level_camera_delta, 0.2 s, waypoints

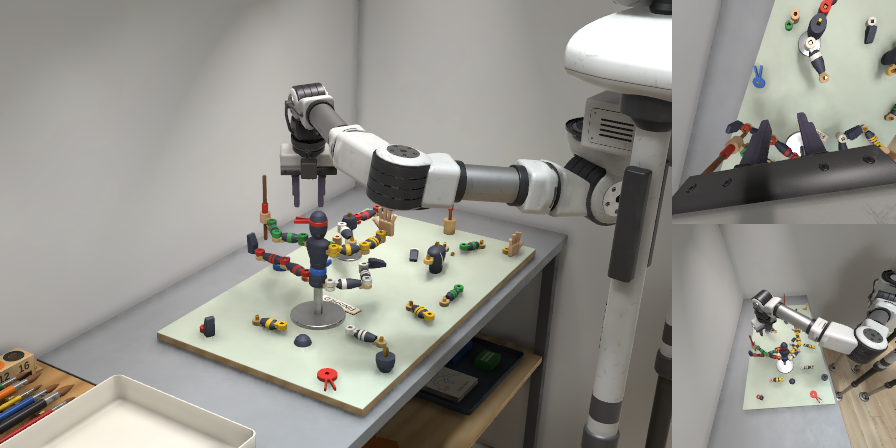R -48 654 1694, 0 98 21, 100 0 3, 37. Base. Camera 866, 0 38 92, 100 -1 0

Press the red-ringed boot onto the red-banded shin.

R462493455500487500500 B500500500
